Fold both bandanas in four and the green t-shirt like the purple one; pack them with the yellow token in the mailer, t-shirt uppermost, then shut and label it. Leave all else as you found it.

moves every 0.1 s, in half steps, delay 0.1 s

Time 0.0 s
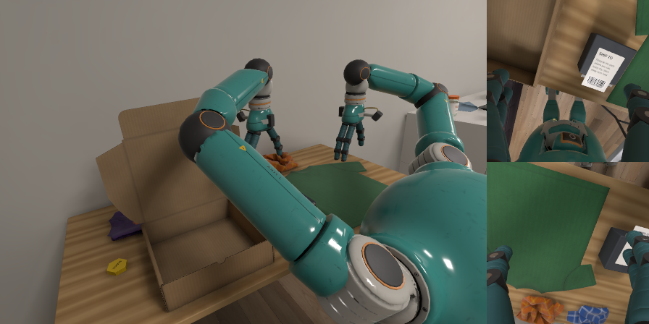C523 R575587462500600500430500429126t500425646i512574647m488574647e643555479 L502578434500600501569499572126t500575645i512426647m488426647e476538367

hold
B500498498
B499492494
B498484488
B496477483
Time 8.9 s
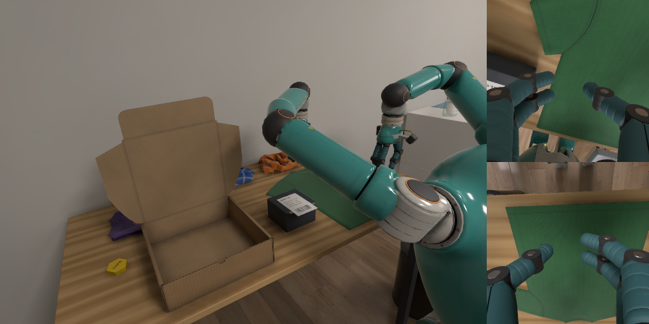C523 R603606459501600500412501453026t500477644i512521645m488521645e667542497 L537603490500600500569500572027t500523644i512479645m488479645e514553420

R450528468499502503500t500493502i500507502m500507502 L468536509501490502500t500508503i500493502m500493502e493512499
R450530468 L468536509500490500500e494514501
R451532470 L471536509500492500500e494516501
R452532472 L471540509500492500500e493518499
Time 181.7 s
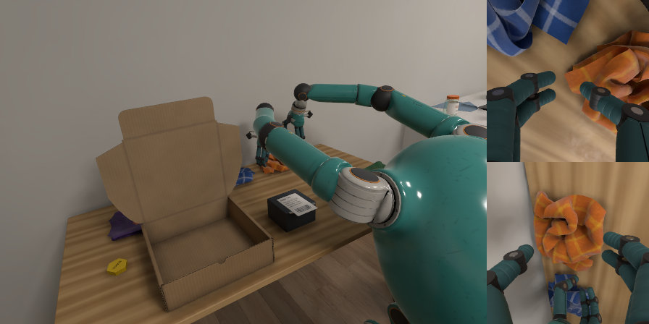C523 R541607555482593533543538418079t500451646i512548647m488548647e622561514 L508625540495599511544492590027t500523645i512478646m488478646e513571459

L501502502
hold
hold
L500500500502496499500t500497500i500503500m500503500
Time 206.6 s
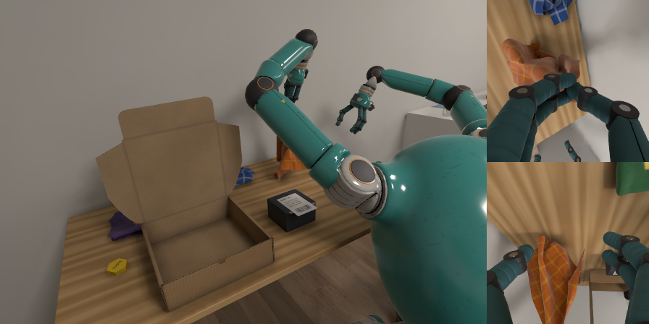C523 R600594543449585487538508408079t500451646i512548647m488548647e688565511 L533554523478588542486454588000t500507643i512501644m488499645e506535445

R506494490493498508500 L512440484515496503500
R508496489493498508500 L512440484514496504500
R508496489494496510500 L512440484515496506500i500509495
R506496490494496510500 L512442484515496506500m500519489
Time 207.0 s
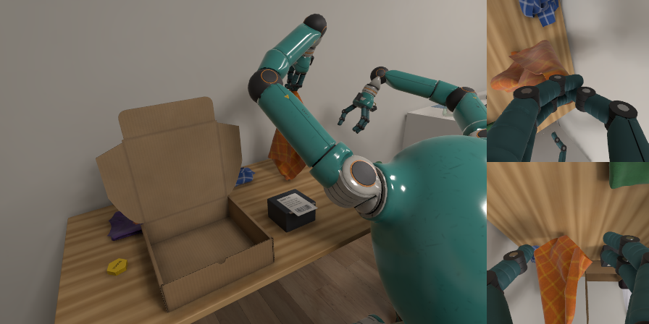C523 R602593541444581482539506408079t500451646i512548647m488548647e692567510 L536541519473582551485444582000t500505642i512508641m488499645e508530441

R505496493493498508500 L512444484516496505500e510490497
R505496493493498508500 L509444483516496505500
R505498493494496510500 L507448487514496504500
R505498493495496507500 L508450489511496503500
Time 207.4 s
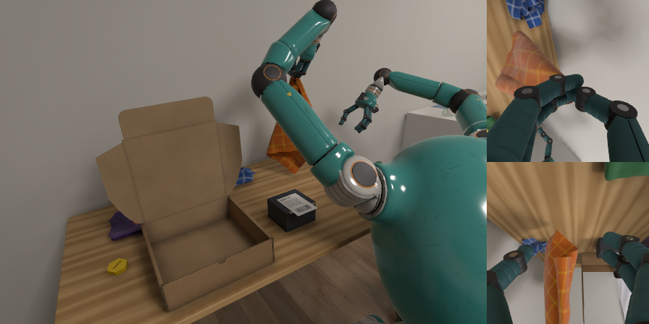C523 R602592539439576477541505409079t500451646i512548647m488548647e694569509 L538529516469574559485435574000t500504642i512509641m488499645e510527439

R504498495495498507500 L508458489511496503500
R503498496497498506500 L506466490509498504500
R501500497496498505500 L503472494508498502500
L503478496505498502500e505498504
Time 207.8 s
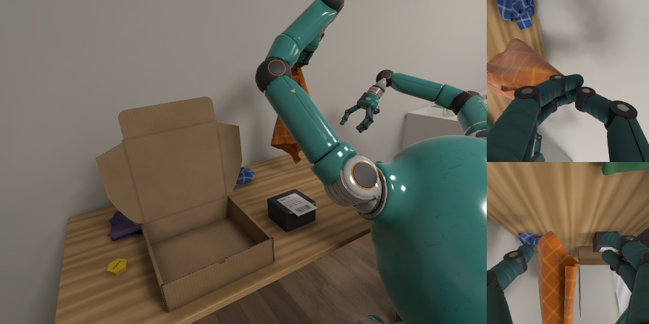C523 R603591538436572474542505409079t500451646i512548647m488548647e696571509 L539520514466569564485429569000t500504642i512509641m488499645e513523437

R500500500498500501500 L503486496e502502508
L502494499503500501500
L500498500
hold
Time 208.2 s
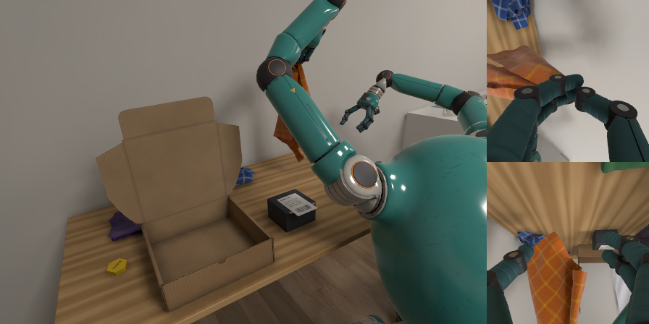C523 R603591538435571473542504409079t500451646i512548647m488548647e697571509 L539517514465567565484427567000t500504642i512509641m488499645e514523438

hold
hold
hold
hold
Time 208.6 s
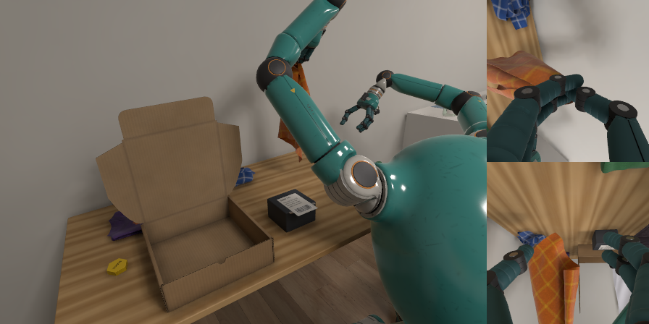C523 R603591538435571473542504409079t500451646i512548647m488548647e697571509 L539517513465567565485427567000t500504642i512509641m488499645e514523438

hold
hold
hold
hold
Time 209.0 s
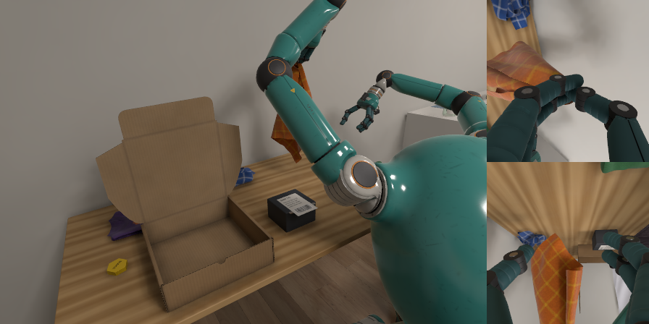C523 R603591538435571473542504409079t500451646i512548647m488548647e697571509 L539517513465567565485427567000t500504642i512509641m488499645e514523438

hold
hold
hold
hold
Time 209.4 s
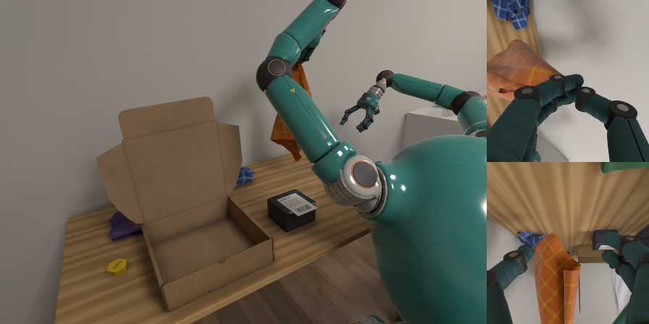C523 R603591538435571473542504409079t500451646i512548647m488548647e697571509 L539517513465567565485427567000t500504642i512509641m488499645e514523438

hold
hold
hold
hold
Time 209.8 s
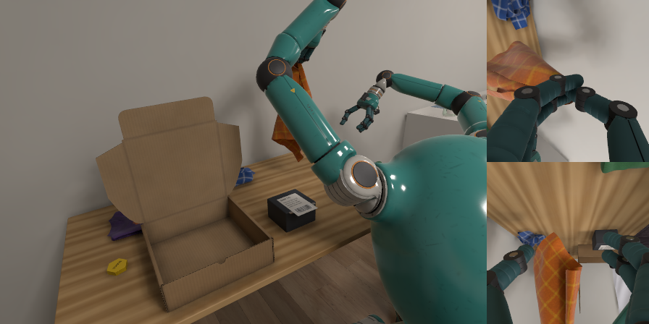C523 R603591538435571473542504409079t500451646i512548647m488548647e697571509 L539517513465567565485427567000t500504642i512509641m488499645e514523438

hold
hold
hold
hold
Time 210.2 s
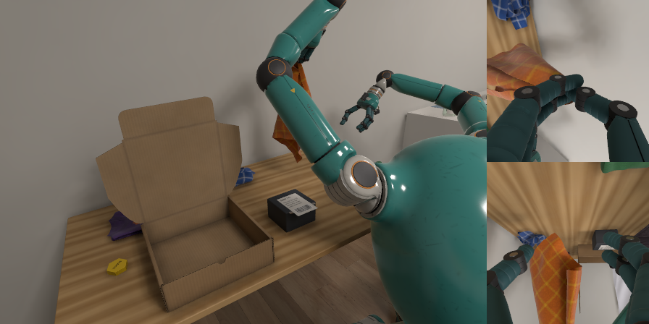C523 R603591538435571473542504409079t500451646i512548647m488548647e697571509 L539517513465567565485427567000t500504642i512509641m488499645e514523438

hold
hold
hold
hold
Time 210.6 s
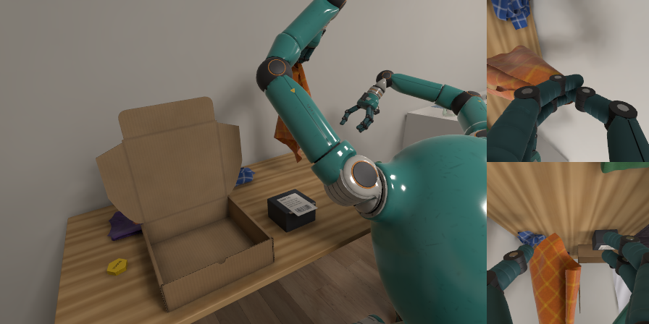C523 R603591538435571473542504409079t500451646i512548647m488548647e697571509 L539517513465567565485427567000t500504642i512509641m488499645e514523438

hold
hold
hold
hold
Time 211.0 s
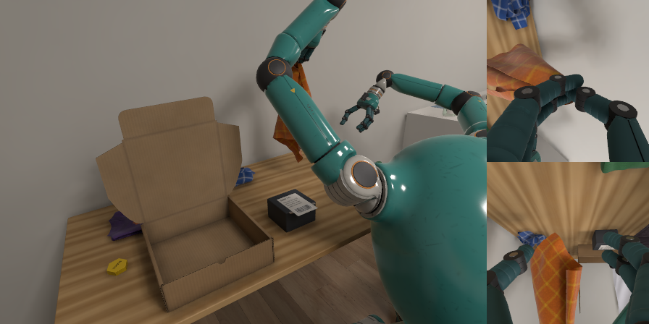C523 R603591538435571473542504409079t500451646i512548647m488548647e697571509 L539517513465567565485427567000t500504642i512509641m488499645e514523438

hold
hold
hold
hold
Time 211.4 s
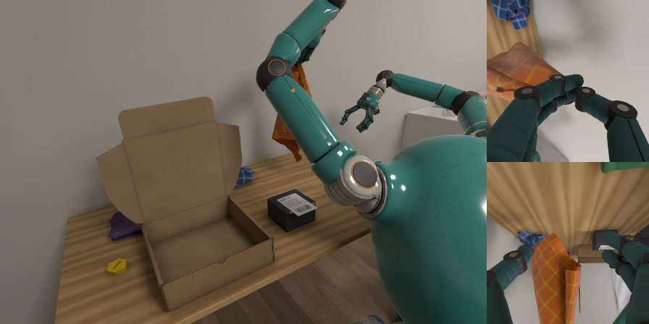C523 R603591538435571473542504409079t500451646i512548647m488548647e697571509 L539517513465567565485427567000t500504642i512509641m488499645e514523438

hold
hold
hold
hold
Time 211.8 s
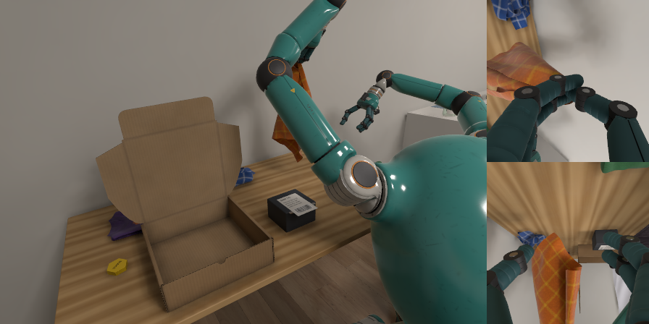C523 R603591538435571473542504409079t500451646i512548647m488548647e697571509 L539517513465567565485427567000t500504642i512509641m488499645e514523438

hold
hold
hold
hold
